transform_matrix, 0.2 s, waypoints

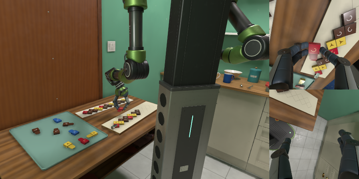R 202 -179 244, 56 0 -83, 72 -49 48, 126, tips 0 -75 146, 12 74 147, -12 74 147. L 304 211 71, 0 1 -100, -59 -81 -1, 28, tips 0 23 145, 12 -23 146, -12 -22 146. Base. Camera -775 474 570, 90 -30 -31, -30 -95 5
right matrix: 0.408 0.722 0.559 0.202 0.869 -0.494 0.003 -0.179 0.278 0.485 -0.829 0.244; gripper: 0.126; thumb: 0.000 -0.075 0.146; index: 0.012 0.074 0.147; middle: -0.012 0.074 0.147
left matrix: 0.810 -0.586 0.000 0.304 -0.586 -0.810 0.008 0.211 -0.005 -0.007 -1.000 0.071; gripper: 0.028; thumb: 0.000 0.023 0.145; index: 0.012 -0.023 0.146; middle: -0.012 -0.022 0.146
base: 0.000 0.000 0.000

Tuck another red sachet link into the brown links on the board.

right matrix: 0.408 0.722 0.558 0.202 0.869 -0.494 0.003 -0.179 0.278 0.484 -0.830 0.244
left matrix: 0.596 -0.803 0.005 0.308 -0.803 -0.596 -0.004 0.154 0.007 -0.002 -1.000 0.071; gripper: 0.014; thumb: 0.000 0.018 0.144; index: 0.012 -0.019 0.145; middle: -0.012 -0.018 0.145
